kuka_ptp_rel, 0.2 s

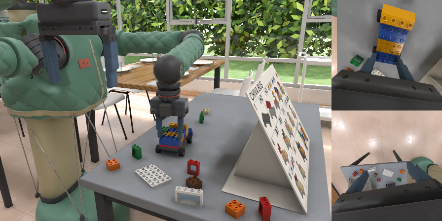R joints 132 85 -109 100 -83 112 -73, 598 -699 1064, 0 0 -100, -100 3 0, 107. L joints 92 -5 -95 85 -88 85 -2, 649 -350 810, 1 0 -100, 100 -4 1, 56. Torso joints 494. Base. Camera 874 -1083 1154, -29 90 -32, 95 30 -2

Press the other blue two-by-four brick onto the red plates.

R: PTP_REL {A1 0.06, A2 0.05, A3 0.04, A4 0.11, A5 0.00, A6 0.06, A7 0.07}
L: PTP_REL {A1 0.35, A2 0.06, A3 0.32, A4 0.14, A5 0.27, A6 0.29, A7 0.07}
L: GRIP(45.4)
